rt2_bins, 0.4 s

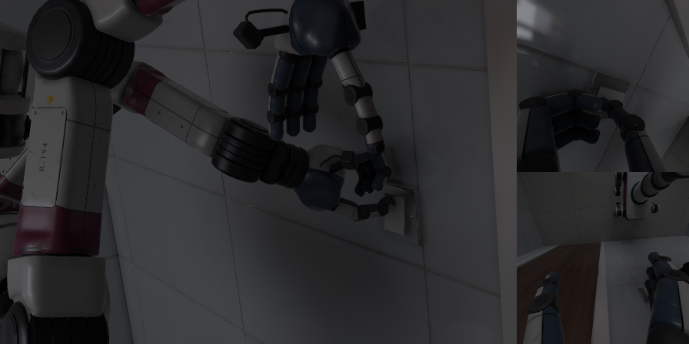R 346 -401 1495, 0 0 -100, 0 100 0, 126, tips 0 -75 145, 23 74 147, 0 74 147, -23 74 147. L 569 -199 1318, 85 -18 -50, -53 -29 -80, 0, tips 0 0 145, 23 -11 108, 0 -11 108, -23 -11 108. Camera -178 -1155 1694, 48 84 -25, 85 -52 -12

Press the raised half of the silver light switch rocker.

0 128 128 128 128 128 128 0 128 128 128 128 128 128 128 128 128 128 128 128 111 129 128 128 128 128 255 128 128 128 128 128 128 128 128 128 128 128 128
